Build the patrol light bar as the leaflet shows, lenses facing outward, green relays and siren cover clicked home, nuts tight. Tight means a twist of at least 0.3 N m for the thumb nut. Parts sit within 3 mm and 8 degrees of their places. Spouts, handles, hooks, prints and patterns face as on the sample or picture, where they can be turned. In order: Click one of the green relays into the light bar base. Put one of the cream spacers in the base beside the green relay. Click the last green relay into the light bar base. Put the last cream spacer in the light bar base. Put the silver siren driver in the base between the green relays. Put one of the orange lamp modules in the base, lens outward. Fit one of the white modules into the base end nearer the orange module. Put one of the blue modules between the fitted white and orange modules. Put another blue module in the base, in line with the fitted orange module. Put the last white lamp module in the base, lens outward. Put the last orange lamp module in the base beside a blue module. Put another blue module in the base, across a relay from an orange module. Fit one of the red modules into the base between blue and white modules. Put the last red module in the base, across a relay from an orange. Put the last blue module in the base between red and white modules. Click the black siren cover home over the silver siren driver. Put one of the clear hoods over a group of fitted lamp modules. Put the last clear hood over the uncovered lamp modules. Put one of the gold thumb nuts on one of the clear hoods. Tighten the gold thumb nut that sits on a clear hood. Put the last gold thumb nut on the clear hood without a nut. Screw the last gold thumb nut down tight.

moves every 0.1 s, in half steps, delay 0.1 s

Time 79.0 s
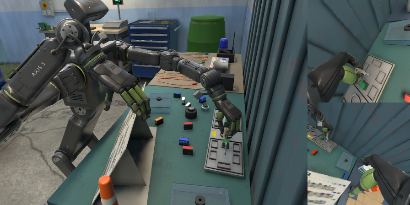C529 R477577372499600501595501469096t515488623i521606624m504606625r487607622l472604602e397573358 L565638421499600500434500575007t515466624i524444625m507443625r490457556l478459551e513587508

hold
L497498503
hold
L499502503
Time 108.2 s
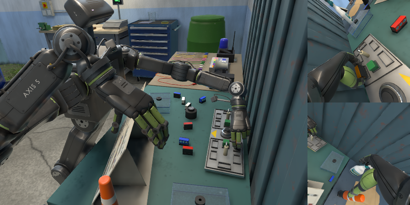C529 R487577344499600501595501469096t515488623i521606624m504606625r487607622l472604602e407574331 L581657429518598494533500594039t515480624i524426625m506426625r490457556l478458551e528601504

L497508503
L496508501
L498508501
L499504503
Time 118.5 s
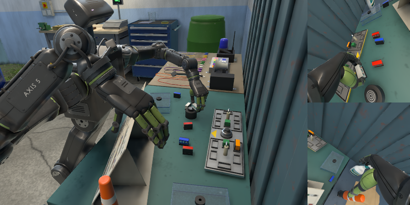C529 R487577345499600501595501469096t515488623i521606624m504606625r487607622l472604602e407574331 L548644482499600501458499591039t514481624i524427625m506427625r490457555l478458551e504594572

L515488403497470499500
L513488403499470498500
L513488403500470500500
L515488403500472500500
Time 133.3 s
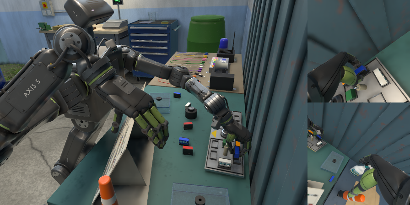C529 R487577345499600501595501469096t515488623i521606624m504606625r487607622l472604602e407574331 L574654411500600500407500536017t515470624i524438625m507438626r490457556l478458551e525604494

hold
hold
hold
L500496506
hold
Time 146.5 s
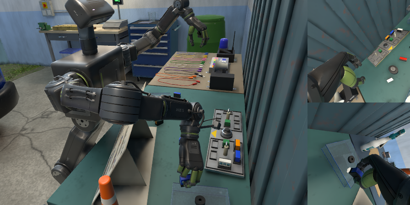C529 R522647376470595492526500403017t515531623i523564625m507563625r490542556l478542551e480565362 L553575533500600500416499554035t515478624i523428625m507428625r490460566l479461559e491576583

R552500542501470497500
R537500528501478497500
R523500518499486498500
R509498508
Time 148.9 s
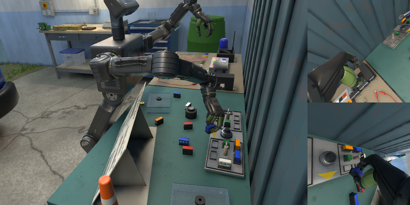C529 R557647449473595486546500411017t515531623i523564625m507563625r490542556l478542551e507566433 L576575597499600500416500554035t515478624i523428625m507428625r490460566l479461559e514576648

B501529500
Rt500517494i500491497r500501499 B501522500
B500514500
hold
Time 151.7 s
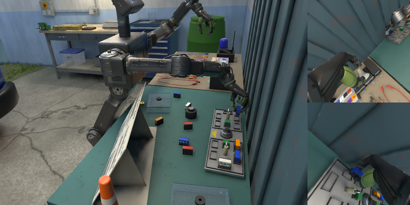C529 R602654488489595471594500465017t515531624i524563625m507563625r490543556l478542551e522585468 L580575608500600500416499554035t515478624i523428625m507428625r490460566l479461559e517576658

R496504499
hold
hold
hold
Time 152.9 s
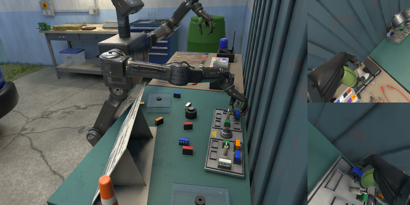C529 R601659488489595472594502467017t515531624i524563625m507563625r490543556l478542551e521590467 L580575608500600500416499554035t515478624i523428625m507428625r490460566l479461559e517577658

R497508499e497518505
R497508499e495522504
R497508499e498518507
R497506499e498516507
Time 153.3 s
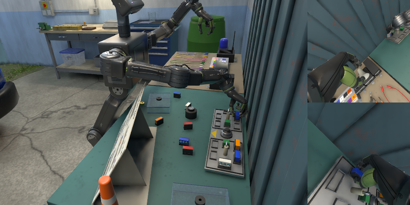C529 R601661487489595472594501467017t515531624i524563625m507563625r490543556l478542551e521594467 L580575608500600500416500554035t515478624i523428625m507428625r490460566l479461559e517576658

R496504499
R497498499
R497498499
hold
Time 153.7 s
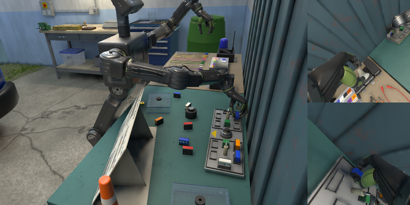C529 R601661487489595472594501467017t515531624i524563625m507563625r490543556l478542551e520595467 L580575608500600500416500554035t515478624i523428625m507428625r490460566l479461559e517576658

hold
hold
hold
R496496499t502514495i499494498m499494497
Rt501505499i500498500m500498500
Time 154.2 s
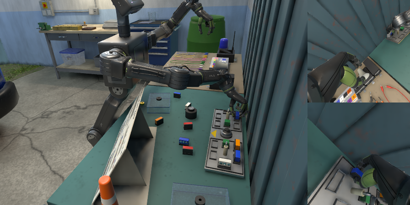C529 R601661488489595472594501467017t515531624i524563625m506563624r490543556l478542551e520595467 L580575608500600500416499554035t515478624i523428625m507428625r490460566l479461559e517576658

R497492499t500499500i500501500m500501500
R497486497t500497500i500503500m500503500
R497476497t500495500i500505500m500505500
R497468499t500492500i500508500m500508500r500498504l500499504
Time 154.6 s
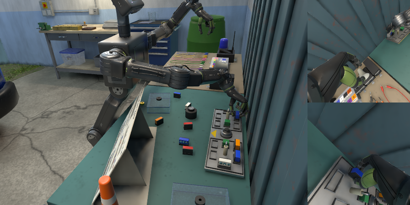C529 R601658487489595472594501467024t515528624i524566625m506566625r490543556l478542551e520593466 L580575608500600500416499554035t515478624i523428625m507428625r490460566l479461559e517576658

R496470501t500494500i500505500m500506500r500499504l500499503
R496478499i500503500m500503500r500498507l501498506
R497488499l500500503
R497494499r500500504l500500503
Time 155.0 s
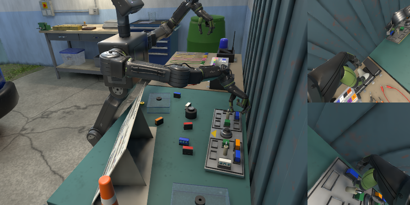C529 R601654487489595472594501467035t515522624i524571625m507572625r490540562l478540556e521591465 L580575608500600500416500554035t515478624i523428625m507428625r490460566l479461559e517576658

Rr500500502l500500502
Rr500500502
R495496497r500500502 L496500495t500501500i500499500
R492482494502498499500l501500501 L491510484
R488462489r500500501e494474477 L484522470
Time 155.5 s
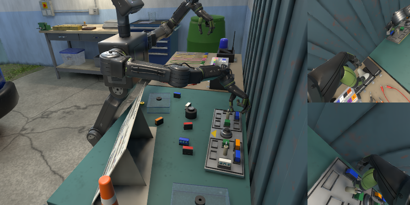C529 R600653487489595472594502467035t515522624i524572625m507572625r490541565l478540558e520590464 L580576608500600500416500554036t515478624i523428625m507428625r490460566l479461559e516577658

R482436483504498499500e493462465 L474536452
R476416478506496498500l500499501e486454452 L467550437
R471408476506494498500e483452449 L464558428
R469404475506494498500e480454452 L464562423
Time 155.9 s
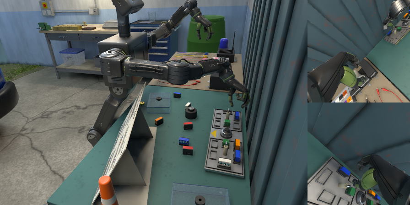C529 R597639484491596475595501470035t515522624i524572625m507572625r490540566l479539559e517581453 L574585596500600500416499554036t515479624i523427625m507428625r490460566l479461559e514578660

R468404473506494498500e476456453 L465562425
R466408467506494500500e472454454 L465562425
R458412461506494500500 L465562425
R452418457506496498500 L463562424
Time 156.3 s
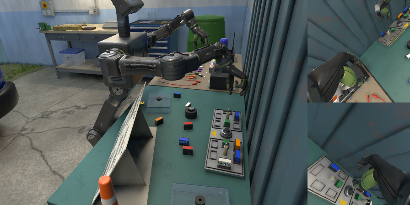C529 R590618477493597479597501474035t515522624i524572625m507572625r490540566l478539560e510571441 L567600580500600500416500554036t515479624i523427625m507428625r490460566l479461559e518580658

R446424450506496498500 L463562424
R440434446506494500500 L464562423
R434444439506494500500 L465562425
R431452436506494500500 L465562425
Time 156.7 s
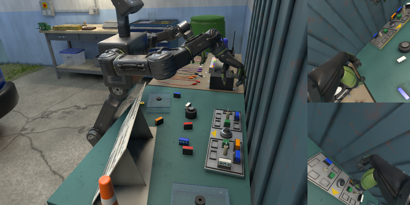C529 R578603467495598483598501478035t515522624i524572625m507572625r490540566l478539560e497566427 L559614563500600500416500554036t515479624i523427625m507428625r490460566l479461559e530585649

R428460435504494501500e424490443 L463562426
R426466434504496499500 L463560426
R426468434506496498500 L465562425e554544419
R426468434506494500500 L466564427
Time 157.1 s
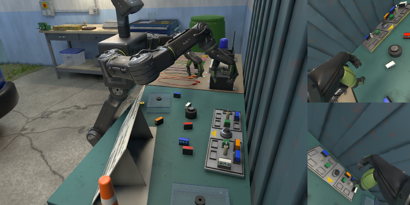C529 R562595452497599487598500482035t515522624i524572625m507572625r490540566l478539560e479566415 L551628547499600500416500554036t515479624i523427625m507428625r490460566l479461559e542595633

R426468434506494500500 L466566429
R426468434506494500500 L468568435
R426468436506494500500 L474564445
R426468436506494500500 L478558459
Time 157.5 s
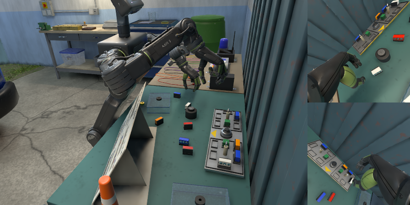C529 R546588437499600491599500487035t515522624i524572625m507572625r490540566l478539560e460569408 L544644531500600500416499555036t515479624i523427625m507428625r490460566l479461559e548607616

R427468438504494501500 L486546477
R427468438504496501500 L495532491
R429468437506496500500 L498516501e497504499
R430470439506494500500 Le502494499
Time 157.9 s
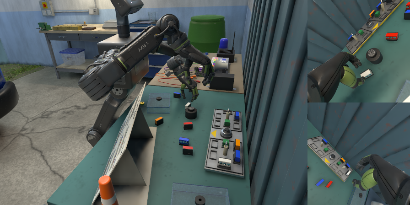C529 R530581423499600496600500491035t515522624i524572625m507572625r490540566l478539560e443572406 L542653526500600500416500555036t515479624i523427625m507428625r490460566l479461559e547612613

R436472445504494501500
R447476454504496501500
R462482468
R475488481500498500500
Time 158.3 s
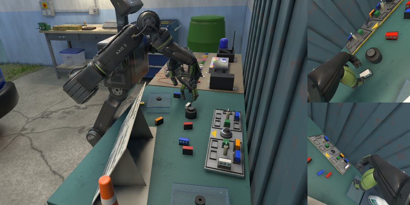C529 R518576411500600500600500494035t515522624i524572625m507572625r490540566l478539560e434574406 L542653526500600500416500555036t515479624i523427625m507428625r490460566l479461559e547612613

R487492492
hold
hold
hold
hold
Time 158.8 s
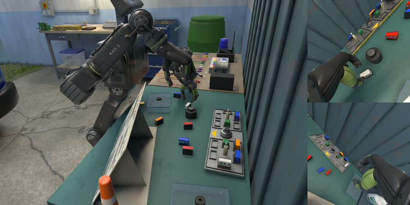C529 R515575409500600500600500495035t515522624i524572625m507572625r490540566l478539560e434574406 L542653526500600500416500555036t515479624i523427625m507428625r490460566l479461559e547612613

R500498506 L499498503
L499498504
R500496506
hold
hold
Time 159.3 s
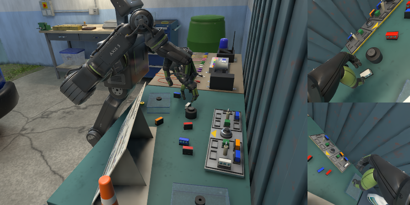C529 R516575409500600500600500495035t515522624i524572625m507572625r490540566l478539560e434574406 L542653526500600500416500555036t515479624i523427625m507428625r490460566l479461559e547612613

R497498503
L499502503
L499512503
L497522503
L496532501
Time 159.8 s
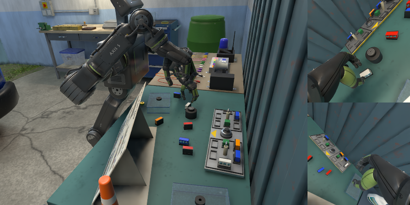C529 R515575409500600500600500495035t515522624i524572625m507572625r490540566l478539560e434574406 L542655526500600500416500555036t515479624i523427625m507428625r490460566l479461559e546613614

L496536501
L499532503
L499524503
L499516503
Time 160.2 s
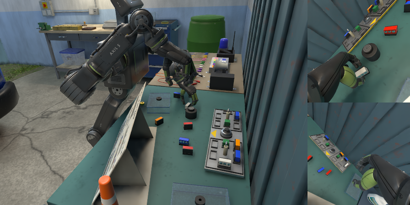C529 R515575409500600500600500495035t515522624i524572625m507572625r490540566l478539560e434574406 L542663526500600500416500555036t515479624i523427625m507428625r490460566l479461559e544617614

L499508503
hold
L499500503
hold
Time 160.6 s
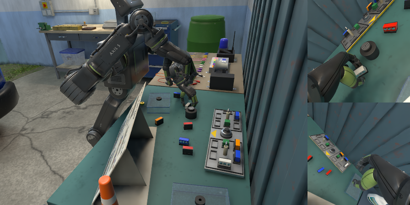C529 R515575409500600500600500495035t515522624i524572625m507572625r490540566l478539560e434574406 L542665526500600500416500555036t515479624i523427625m507428625r490460566l479461559e544617615

hold
Lt500490500i500511500m500511500
Lt500488500i500512500m500512500
Lt500489500i500511500m500508500
Lt500496499i500502499m499502499
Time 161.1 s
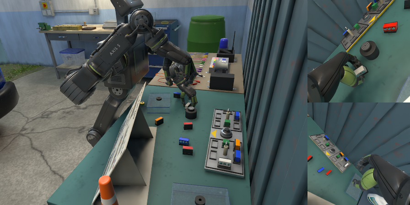C529 R515575410500600500600500495035t515522624i524572625m507572625r490540566l478539560e434574406 L542665526500600500416500555019t515471625i524436626m507437626r490460566l479461559e544617615

Lt501489496i499505498m499504497r500500498l500499498
Lt502481493i498508496m499509495r500500497l500500497
Lt502481493i499509497l501500497
Lt502481494i499511497m500510497r500500497l501500497
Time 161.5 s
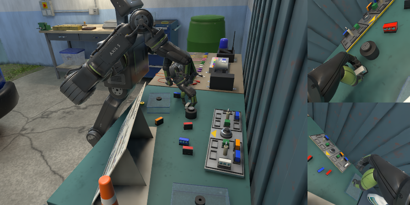C529 R515575410500600500600500495035t515522624i524572625m507572625r490540566l478539560e434574406 L542665526500600500416500555017t515469624i523437625m506437624r490460563l479461557e544617615

Lr500500497
Ll500500498
Lr500500497l500500498
L504496499499504498500
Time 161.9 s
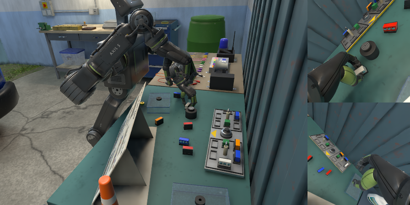C529 R515575410500600500600500495035t515522624i524572625m507572625r490540566l478539560e434574406 L542665526500600500416500555017t515469624i524437625m507437625r490460560l479461554e544617615

L516490493499514498500i498510497m499509496r500499497l500499498
L536484486500526500500
L554478478501540502500e519450513
L567474472498550501500r499499499l500499499e521440508
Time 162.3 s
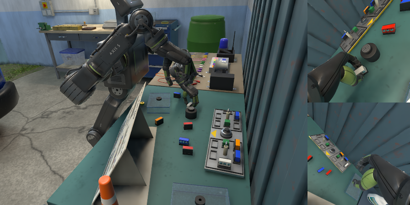C529 R515575410500600500600500495035t515522624i524572625m507572625r490540566l478539560e434574406 L547663524500600501425500566017t515469624i523437625m506438625r490459557l479460552e546611616

L574470468498554501500
L575470467498556501500
L577468464498558501500r500499499l500499499
L575468465497556499500
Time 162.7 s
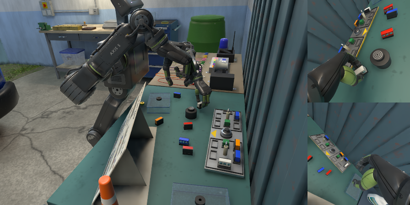C529 R516575410500600500600500495035t515522624i524572625m507572625r490540566l478539560e434574406 L564657516500600501459499591017t515469624i523437625m506438625r490458557l478459551e551599614

L574470468497556499500
L574474468499556498500
L572478468499554498500
L568486469497552499500
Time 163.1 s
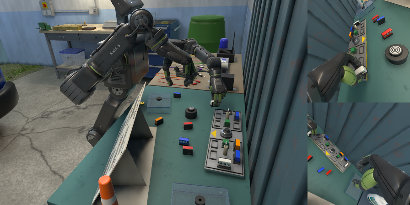C529 R516575410500600500600500495035t515522624i524572625m507572625r490540566l478539560e433574406 L581651508500600501499499600017t515469624i523437625m506438625r490458556l478458551e555596600

L561500474497546499500
L548510480497538499500
L528518489499524498500
L512520498499510498500
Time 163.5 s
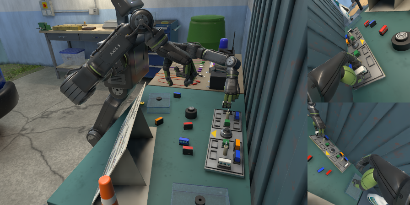C529 R516575409500600500600500495035t515522624i524572625m507572625r490540566l478539560e433574406 L593652502500600499531501595017t515469624i523437625m506438625r490458556l478458551e555598581

L503510503
hold
L499498504502500499500
hold
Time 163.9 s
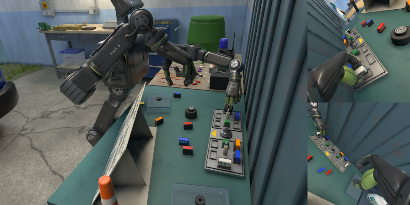C529 R515575410500600500600500495035t515522624i524572625m507572625r490540566l478539560e433574406 L594655502500600499533501594017t515469624i523437625m506438625r490458556l478458551e555599579

hold
L499504504500502500500
L499510509498504501500
L497514509
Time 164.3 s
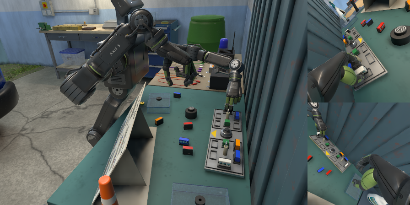C529 R515575409500600500600500495035t515522624i524572625m507572625r490540566l478539560e433574406 L594656502500600500534500594017t515469624i523437625m506438625r490458556l478458551e554600578

L498516507
L499516504t501481493r500499500
L497514503
L496508501
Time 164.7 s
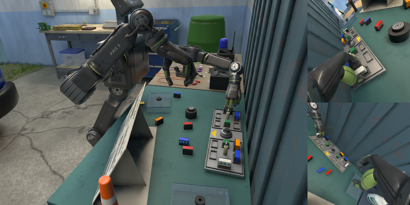C529 R515575410500600500600500495035t515522624i524572625m507572625r490540566l478539560e433574406 L594659503499600499535501594017t515469624i523437625m506438625r490457556l478458551e554602578

L499506503
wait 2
L499498503t501486496i499508497m500507497
L499496503t500495499i500503499m500502499
L499494503t500501500i500499500m500499500
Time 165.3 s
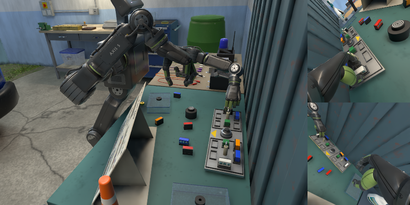C529 R515575409500600500600500495035t515522624i524572625m507572625r490540566l478539560e433574406 L594661503500600499535501594017t515470624i523437625m507437625r490457556l478458551e554602578

L499488503t500503500i500497500m500497500
L499476503t500505500i500495500m500495500
L497466503t500508500i500491500m500492500r500502503l500502504
L497470503t500506500i500494500r500501503l500501503
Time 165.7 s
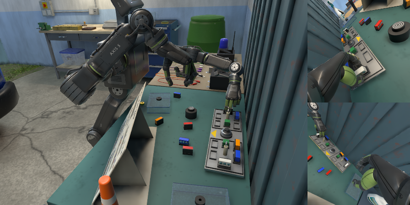C529 R516575409500600500600500495035t515522624i524572625m507572625r490540566l478539560e433574406 L594657503500600499535501594026t515474624i524433625m507433625r490457556l478458551e554600579

L499478503t500503500r500502506l501502506
L499486503l501500503
Ll500500503
Lr500500502l500500502
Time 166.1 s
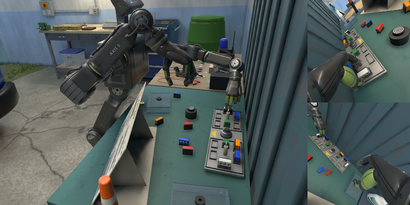C529 R515575409500600500600500495035t515522624i524572625m507572625r490540566l478539560e433574406 L594654503500600499535501594035t515478624i524428625m507428625r490459563l478460557e555599579

Lr500500502
L497496503500502500500t500501500i500499500m500499500r500500502
L490484509500506500500r500500502l500500501
L480472517500514500500e504484518
L460472532499530498500e506486532
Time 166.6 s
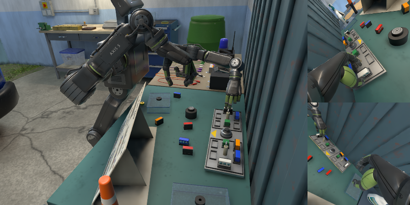C529 R516575409500600500600500495035t515522624i524572625m507572625r490540566l478539560e433574406 L593651504500600499538501593036t515479624i524427625m507427625r490459565l478460558e555597582

L442480546496546495500e503498547
L431488554496554495500l501501501e500504551
L428496557497556497500e498506545
L426502558497558497500
